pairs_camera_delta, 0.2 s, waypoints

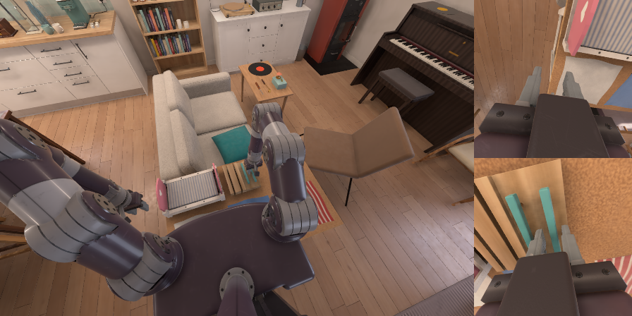R 90 77 988, -1 53 85, 95 -25 17, 30. L -416 220 699, 1 52 85, 95 -26 15, 39. Base. Camera 947, 0 -52 -85

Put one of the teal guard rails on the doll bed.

R: position x=+0 y=+4 z=+7 rotation rx=+0.6 ry=+0.6 rz=+0.1 | L: position x=-1 y=-1 z=+0 rotation rx=+0.0 ry=+0.1 rz=+0.2 | base forward=+0 left=+1 turn_left=+0.0
